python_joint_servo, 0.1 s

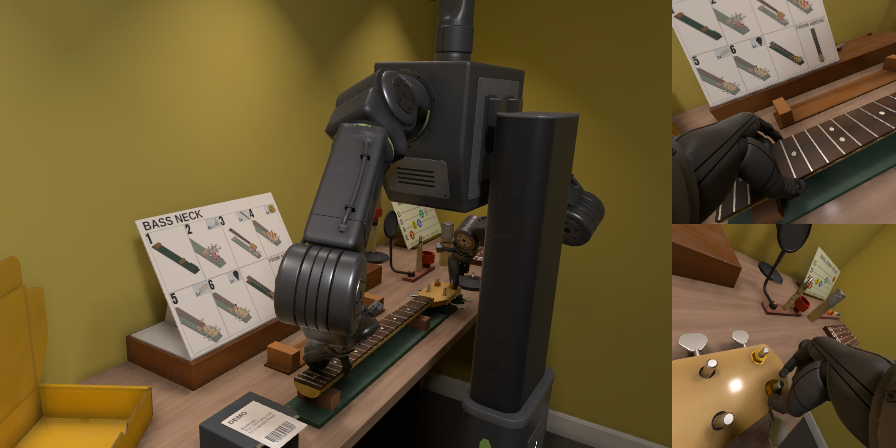R joints -46 15 25 115 -1 -50 54, 202 -462 9, 0 0 -100, 57 -82 -1, 15, tips 11 20 104, 13 57 105, 5 37 62, -8 34 55, -18 33 50. L joints -27 52 -52 121 -42 -37 109, 196 127 5, 2 -44 -90, -100 -5 0, 34, tips 13 -8 104, 13 -71 106, 5 -38 53, -8 -36 47, -18 -35 43. Torso joints 903. Base. Camera -350 892 525, 56 -79 -24, -81 -59 3
right.servo_j([-0.810, 0.260, 0.442, 2.007, -0.013, -0.874, 0.937])
right.gripper.move(0.015)
right.move_thumb(0.011, 0.020, 0.104)
right.move_index(0.013, 0.057, 0.105)
right.move_middle(0.005, 0.037, 0.062)
right.move_ring(-0.008, 0.034, 0.055)
right.move_little(-0.018, 0.033, 0.050)
left.servo_j([-0.471, 0.907, -0.912, 2.111, -0.727, -0.638, 1.895])
left.gripper.move(0.034)
left.move_thumb(0.013, -0.008, 0.104)
left.move_index(0.013, -0.071, 0.106)
left.move_middle(0.005, -0.038, 0.053)
left.move_ring(-0.008, -0.036, 0.047)
left.move_little(-0.018, -0.035, 0.043)
torso.move(0.903)
base.move(0.000, 0.000, 0.000)

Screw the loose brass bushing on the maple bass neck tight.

right.servo_j([-0.778, 0.263, 0.430, 2.003, -0.023, -0.899, 0.936])
right.gripper.move(0.014)
right.move_thumb(0.014, 0.022, 0.104)
right.move_little(-0.018, 0.032, 0.050)
left.servo_j([-0.469, 0.909, -0.913, 2.114, -0.721, -0.639, 1.893])
left.gripper.move(0.019)
left.move_thumb(0.014, -0.023, 0.104)
left.move_index(0.013, -0.056, 0.104)
